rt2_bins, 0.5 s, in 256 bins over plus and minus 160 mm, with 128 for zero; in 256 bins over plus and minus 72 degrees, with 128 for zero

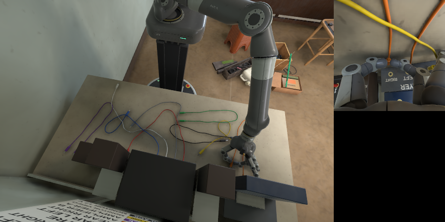R 640 472 8, 58 -5 -81, 26 96 12, 5, tips 0 -17 157, 30 123 158, 0 11 160, -30 122 159. Base. Camera 817 158 863, -42 -10 -90, -22 98 0

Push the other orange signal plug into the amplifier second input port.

0 128 128 135 128 128 128 255 128 130 128 128 122 133 128 126 127 128 122 133 128 128 128
